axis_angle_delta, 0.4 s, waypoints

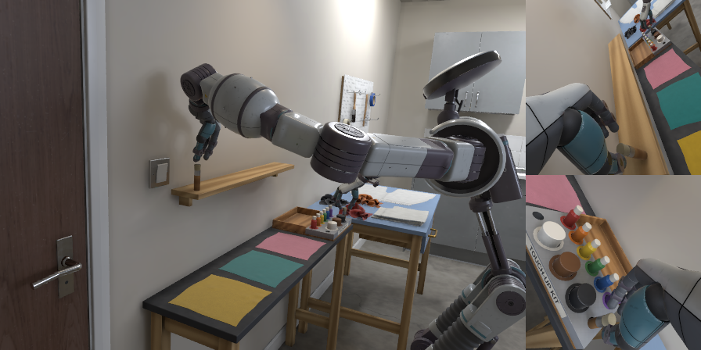R 559 -486 904, 12 -29 -95, 91 40 -1, 28, tips 21 33 153, 30 82 154, 6 82 154. L 783 494 1247, 24 6 -97, -25 97 0, 38, tips 21 -28 154, 30 -87 155, 6 -87 155. Base. Camera 51 1520 1437, 44 -88 -19, -89 -46 6

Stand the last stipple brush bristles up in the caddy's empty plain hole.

right position: 4.0 -1.7 8.7; rotation: 0.77 0.23 -0.60 13.3; gripper: 2.9; thumb: 0.0 0.0 0.0; index: 0.0 -0.1 0.0; middle: 0.0 0.0 0.0
left position: 0.3 0.1 -2.2; gripper: 3.8; thumb: 0.0 0.0 0.0; index: 0.0 0.0 0.0; middle: 0.0 0.0 0.0
base: 0.0 0.0 0.0
